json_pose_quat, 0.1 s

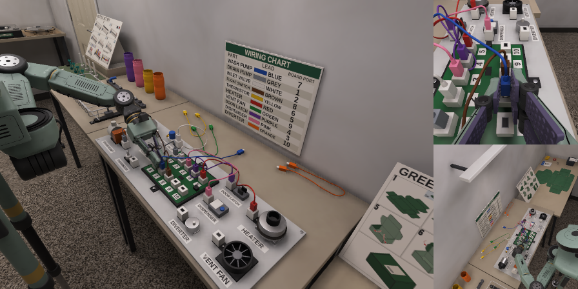R 524 -100 933, -1 -86 -52, -100 1 0, 12. Base. Camera 216 -709 1450, 56 60 -57, 74 -67 3
{"arm": {"position": [0.524, -0.100, 0.933], "rotation": [0.347, 0.612, -0.620, 0.347], "gripper": 0.012}, "base": [0.000, 0.000, 0.000]}

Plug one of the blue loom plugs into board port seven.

{"arm": {"position": [0.524, -0.097, 0.930], "rotation": [0.370, 0.599, -0.607, 0.369], "gripper": 0.000}}
